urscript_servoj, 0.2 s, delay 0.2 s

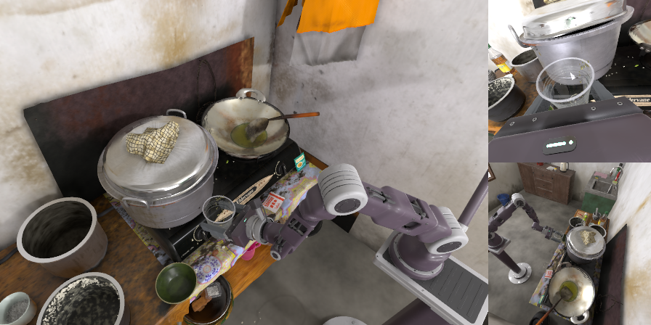R joints -51 52 -1 114 43 -54 -11, 579 287 245, 89 20 -42, 22 -98 0, 77. Camera 186 570 1021, 46 -48 -75, -70 -71 1
servoj([-0.8822, 0.8989, -0.0124, 1.9871, 0.7519, -0.9365, -0.1834])
rq_move(77)

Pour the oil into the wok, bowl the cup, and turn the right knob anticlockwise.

servoj([-0.9419, 1.1110, 0.0640, 1.6105, 0.8508, -0.8602, -0.3896])
rq_move(81)
